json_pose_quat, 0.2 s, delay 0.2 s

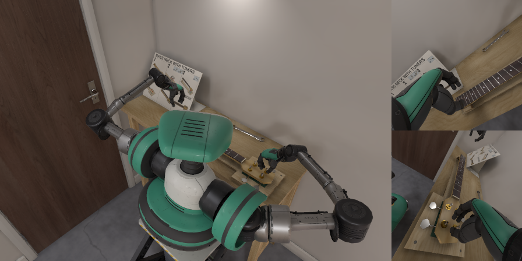R 441 -84 956, 1 0 -100, 21 98 1, 18, tips 15 31 124, 23 63 125, 7 64 125, -10 40 66, -21 39 60. L 417 463 1080, -1 0 -100, -100 1 1, 33, tips 15 -23 124, 23 -71 125, 6 -71 125, -10 -40 66, -21 -39 60. Base. Camera -370 -400 1890, 56 51 -65, 68 -73 0
{"right": {"position": [0.441, -0.084, 0.956], "rotation": [0.006, 0.104, 0.995, 0.002], "gripper": 0.018, "thumb": [0.015, 0.031, 0.124], "index": [0.023, 0.063, 0.125], "middle": [0.007, 0.064, 0.125], "ring": [-0.010, 0.040, 0.066], "little": [-0.021, 0.039, 0.060]}, "left": {"position": [0.417, 0.463, 1.080], "rotation": [0.003, 0.704, -0.710, -0.005], "gripper": 0.033, "thumb": [0.015, -0.023, 0.124], "index": [0.023, -0.071, 0.125], "middle": [0.006, -0.071, 0.125], "ring": [-0.010, -0.040, 0.066], "little": [-0.021, -0.039, 0.060]}, "base": [0.000, 0.000, 0.000]}

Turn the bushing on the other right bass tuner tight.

{"right": {"position": [0.432, -0.083, 0.955], "rotation": [0.004, -0.346, 0.938, 0.001], "gripper": 0.017, "thumb": [0.015, 0.030, 0.124]}, "left": {"thumb": [0.015, -0.022, 0.124], "index": [0.024, -0.071, 0.125]}}
